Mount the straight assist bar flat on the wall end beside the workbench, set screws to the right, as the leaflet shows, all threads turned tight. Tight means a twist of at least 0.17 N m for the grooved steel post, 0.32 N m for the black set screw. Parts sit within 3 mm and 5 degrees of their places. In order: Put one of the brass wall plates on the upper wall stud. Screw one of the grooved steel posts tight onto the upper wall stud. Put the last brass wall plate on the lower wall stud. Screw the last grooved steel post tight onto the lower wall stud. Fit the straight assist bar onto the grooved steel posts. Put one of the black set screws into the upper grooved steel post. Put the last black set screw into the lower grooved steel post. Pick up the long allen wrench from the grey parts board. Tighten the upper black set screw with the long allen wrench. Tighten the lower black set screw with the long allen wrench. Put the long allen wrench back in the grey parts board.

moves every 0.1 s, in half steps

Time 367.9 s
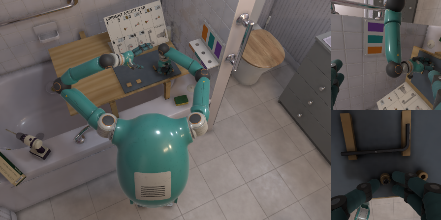C558 R512872560506600503591493541018t500482645i512517647m488517647e566818511 L484781515578539549467592479126t500575646i512426647m488426646e374797477

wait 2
Rt500505500i500495500m500495500
hold
Ri500495500m500495500
Rt500499500i500494500m500495500
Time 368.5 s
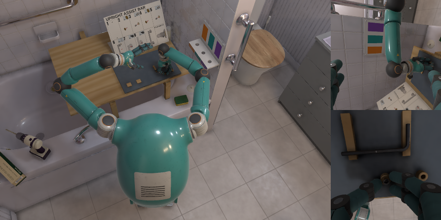C558 R512872560506600503591493541010t500486646i512513647m488512647e566818511 L484781515578539549467592479126t500575646i512426647m488426646e374797477

Rt500499500i500494500m500495500
Ri500499500m500495500
Ri500500499m500495500
Rt500503499i500496498m500499499
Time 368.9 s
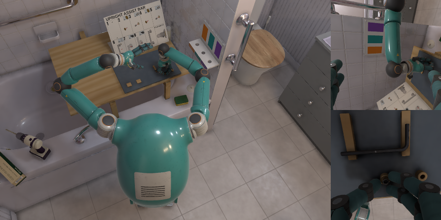C558 R512872560506600503591493541008t500484646i512512647m488507647e566818511 L484781515578539549467592479126t500575646i512426647m488426646e374797477

Rt500505498i500494498m500498498
hold
Rt500503499
Rm500501500
hold
Rm500501501
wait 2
R500500500
hold
R500498500
hold
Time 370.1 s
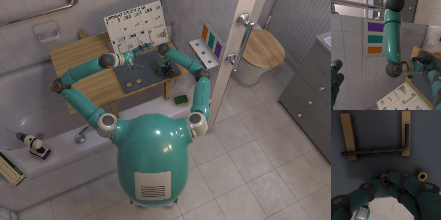C558 R512871560506600503591493541005t500486645i512511647m488506646e566818511 L484781515578539549467592479126t500575646i512426647m488426646e374797477

R500498500
hold
hold
R500500500
R500498500
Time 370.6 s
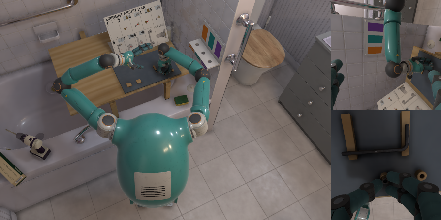C558 R512871560506600503591493541004t500487645i512509647m488506646e566818511 L484781515578539549467592479126t500575646i512426647m488426646e374797477

hold
R500498500
R500496500
R500494500
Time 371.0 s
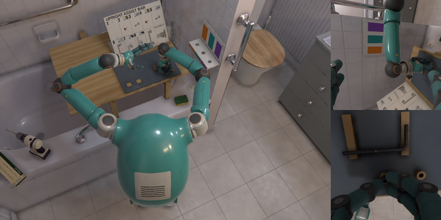C558 R512870560506600503591493541003t500487645i512508646m488506646e566817511 L484781515578539549467592479126t500575646i512426647m488426646e374797477

hold
hold
R500498500
hold
hold
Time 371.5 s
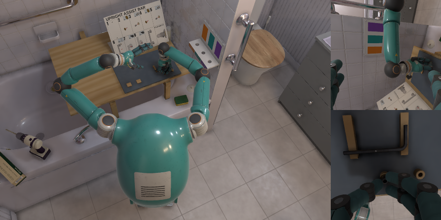C558 R512870560506600503591493541003t500487645i512508646m488506646e566817511 L484781515578539549467592479126t500575646i512426647m488426646e374797477

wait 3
Rt500503501
hold
hold
Rt500504500
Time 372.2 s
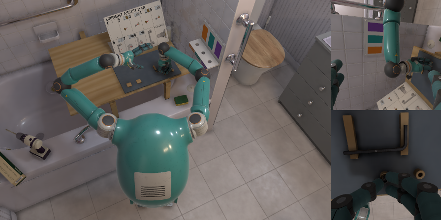C558 R512870560506600503591493541002t500488646i512508646m488506646e566817511 L484781515578539549467592479126t500575646i512426647m488426646e374797477

Rt500505499
Rt500506498
hold
hold
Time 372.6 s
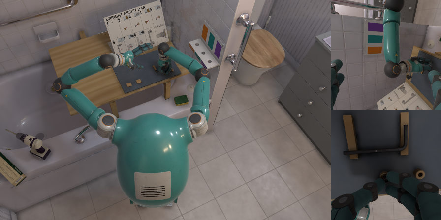C558 R512870560506600503591493541000t500490646i512509647m488506646e566817511 L484781515578539549467592479126t500575646i512426647m488426646e374797477

hold
hold
R500498500
R500496500
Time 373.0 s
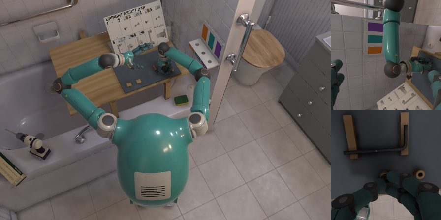C558 R512870560506600503591493541000t500491646i512510647m488506646e566817511 L484781515578539549467592479126t500575646i512426647m488426646e374797477

R500494500
R500492500
R500490500
R500486500
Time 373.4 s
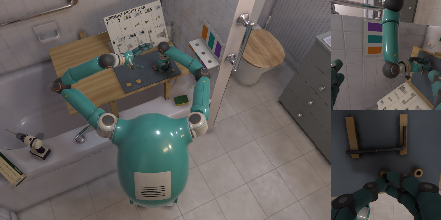C558 R512868560506600503591493541000t500491646i512510647m488506646e566816511 L484781515578539549467592479126t500575646i512426647m488426646e374797477

R500484500
R500482500
R500480500
R500486500
